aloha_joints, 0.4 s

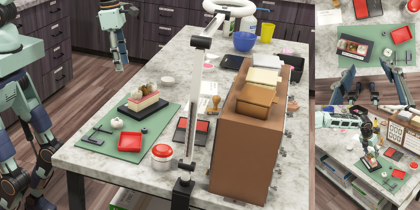R joints -14 27 -29 89 19 56 146, 602 -55 204, 22 1 -98, 26 -97 4, 68. Torso joints 394. Base. Camera 1164 -1109 701, -33 81 -48, 92 40 5
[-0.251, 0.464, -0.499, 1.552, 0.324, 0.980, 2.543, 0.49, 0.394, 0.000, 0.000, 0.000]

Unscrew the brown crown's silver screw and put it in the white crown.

[-0.244, 0.790, -0.438, 1.108, 0.323, 1.272, 2.609, 0.22, 0.394, 0.000, 0.000, 0.000]
